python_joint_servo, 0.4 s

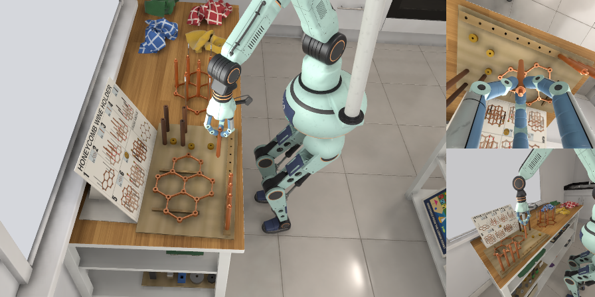R joints -33 20 105 -6 47 -32, 385 260 211, 0 1 -100, 36 93 1, 10, tips 0 -13 146, 12 6 145, -11 6 145. Torso joints 268. Base. Camera 570 1184 1189, -14 -65 -75, -99 15 6
arm.servo_j([-0.582, 0.355, 1.836, -0.101, 0.827, -0.562])
arm.gripper.move(0.010)
arm.move_thumb(0.000, -0.013, 0.146)
arm.move_index(0.012, 0.006, 0.145)
arm.move_middle(-0.011, 0.006, 0.145)
torso.move(0.268)
base.move(0.000, 0.000, 0.000)

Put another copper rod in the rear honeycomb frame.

arm.servo_j([-0.386, 0.256, 1.867, -0.072, 0.884, -0.722])
arm.gripper.move(0.000)
arm.move_thumb(0.000, -0.005, 0.142)
arm.move_index(0.003, 0.001, 0.140)
arm.move_middle(-0.001, 0.001, 0.140)
